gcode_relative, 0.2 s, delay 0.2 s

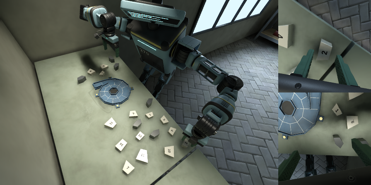R 371 -146 230, 1 0 -100, 0 -100 0, 110. L 459 578 53, 2 -1 -100, -9 100 -1, 45. Base. Camera 859 489 768, -51 -37 -78, -66 75 8

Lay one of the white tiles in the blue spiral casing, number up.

T2 G91 G1 X-0.3 Y0.2 Z-6.1
